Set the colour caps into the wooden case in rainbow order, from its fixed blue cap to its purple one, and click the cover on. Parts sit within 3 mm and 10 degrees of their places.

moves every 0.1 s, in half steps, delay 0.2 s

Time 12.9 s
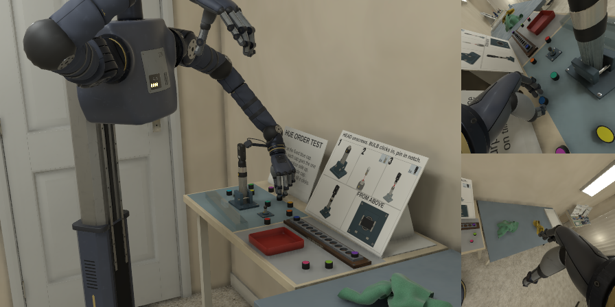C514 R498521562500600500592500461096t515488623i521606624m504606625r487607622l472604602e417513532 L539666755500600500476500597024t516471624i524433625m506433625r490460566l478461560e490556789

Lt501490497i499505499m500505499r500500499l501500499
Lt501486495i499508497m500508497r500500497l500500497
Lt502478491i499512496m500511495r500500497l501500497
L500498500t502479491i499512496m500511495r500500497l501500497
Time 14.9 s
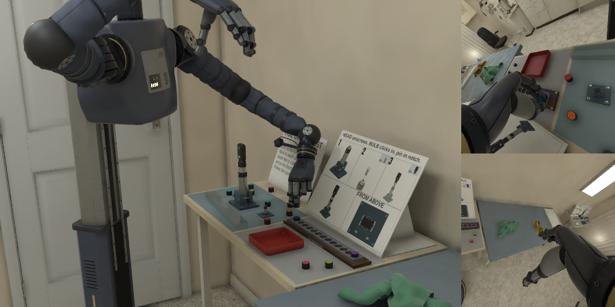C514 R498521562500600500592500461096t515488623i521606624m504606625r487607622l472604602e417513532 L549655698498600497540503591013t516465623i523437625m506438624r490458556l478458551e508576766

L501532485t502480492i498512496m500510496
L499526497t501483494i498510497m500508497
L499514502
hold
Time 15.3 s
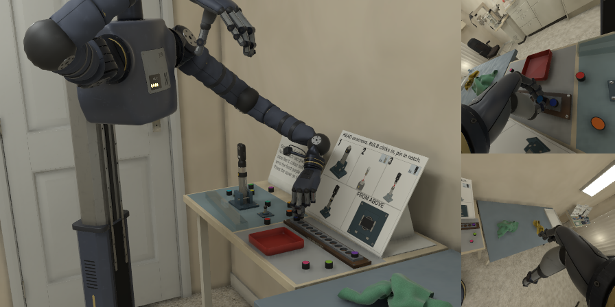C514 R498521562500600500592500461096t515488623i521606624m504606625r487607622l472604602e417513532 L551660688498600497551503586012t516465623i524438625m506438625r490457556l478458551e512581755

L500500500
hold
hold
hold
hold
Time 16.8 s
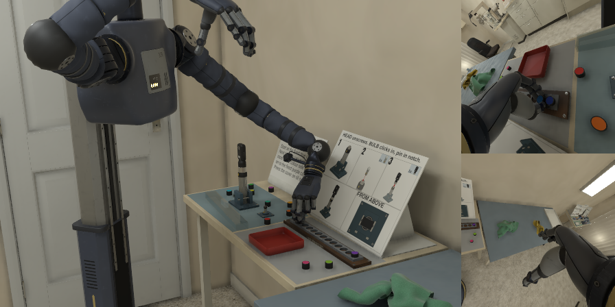C514 R498521562500600500592500461096t515488623i521606624m504606625r487607622l472604602e417513532 L551665688499600497550503586012t516465623i524438625m506438625r490457556l478458551e512583752

hold
Lt501491497i499505498m500504498
Lt500499500i500499500m499500500
Lt500501500i500498500m500498500
L500500500t500503500i500498500m500498500
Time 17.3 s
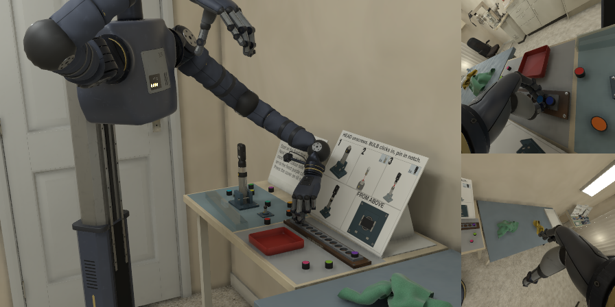C514 R498521562500600500592500461096t515488623i521606624m504606625r487607622l472604602e417513532 L551665688499600497550503586013t516466623i524438625m506438625r490457556l478458551e512583752

Lt500504500i500497500m500497500
Lt500508500i500494500m500494500r500501502l500501501
Lt499510501i499496500r500500504l500502505
Lt499510501r500501504l500501504
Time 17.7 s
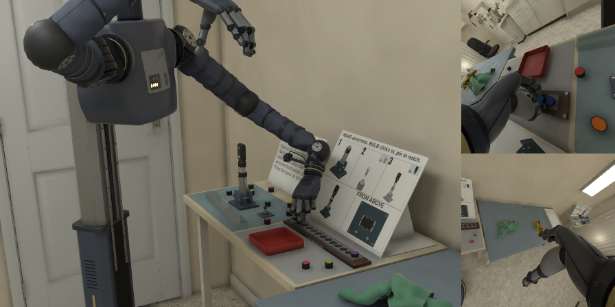C514 R498521562500600500592500461096t515488623i521606624m504606625r487607622l472604602e417513532 L551665688499600497550503586020t516469623i525434625m506434625r490457556l478458551e512583752

Lt499505501r500503504l501502504
Lt500500501i500499500r500503504l501501504
Lt500498500r500501504l501500504
Lr500499503
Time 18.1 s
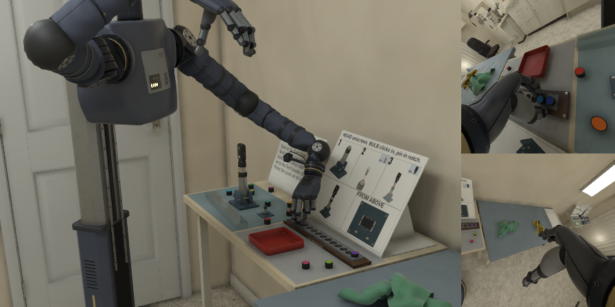C514 R498521562500600500592500461096t515488623i521606624m504606625r487607622l472604602e417513532 L551665688499600497550503586034t515479624i524430625m506430625r490459561l478461556e512583752

L500498500r500500502
Lr500500502l500500501
L500492500
L500484500
L497476510
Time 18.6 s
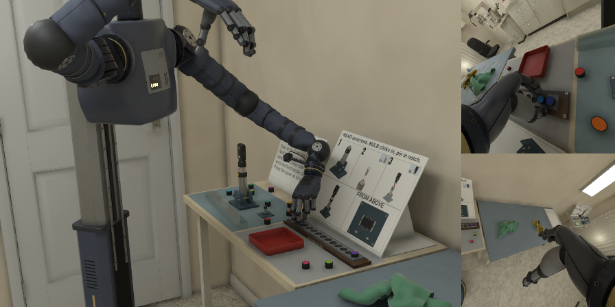C514 R498521562500600500592500461096t515488623i521606624m504606625r487607622l472604602e417513532 L551665688499600497550503586032t515476624i524429625m506430625r490460565l479461559e512583752

L492474525500502500500
L481476549
L473478574500504500500
L466480591500504500500
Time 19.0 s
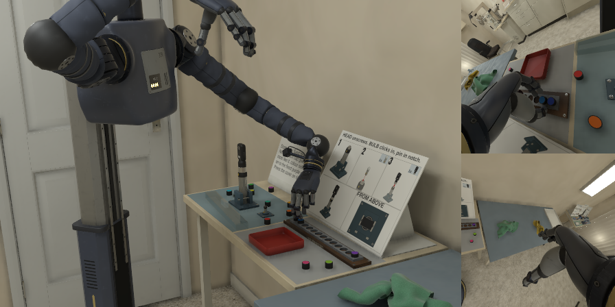C514 R498521562500600500592500461096t515488623i521606624m504606625r487607622l472604602e417513532 L550660690499600497551503586032t515476624i524429625m506430625r490460566l479461560e511581757

L465482597502504501500
L465484597502504501500e472448562
L465486594500504500500
L464490596
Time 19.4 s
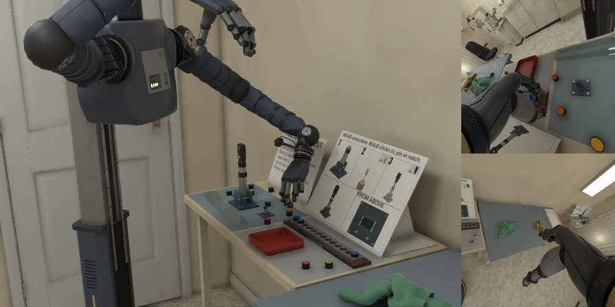C514 R498521562500600500592500462096t515488623i521606624m504606625r487607622l472604602e417513532 L544656706499600497553503585032t515476624i524429625m506430625r490460566l479461560e505573771

L464492596502502501500
L465492597502504501500
L467494598
L467498598500504500500
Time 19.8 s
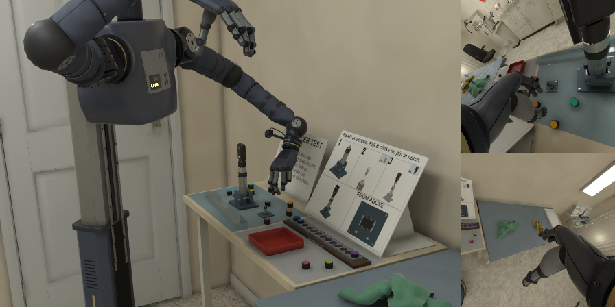C514 R498521562500600500592500461096t515488623i521606624m504606625r487607622l472604602e417513532 L536653730499600498555502584032t515476624i524429625m506430625r490460566l479461560e499560783

L467500598
L462502595502504501500
L455506591502506501500
L442510582
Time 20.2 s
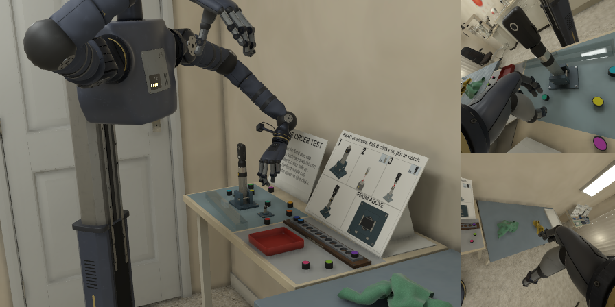C514 R498521562500600500592500461096t515488623i521606624m504606625r487607622l472604602e417513532 L530652749500600498557502582032t515476624i524429625m506430625r490460566l479461560e495549789

L427512568
L413514550
L406516533501502498500
L413520520
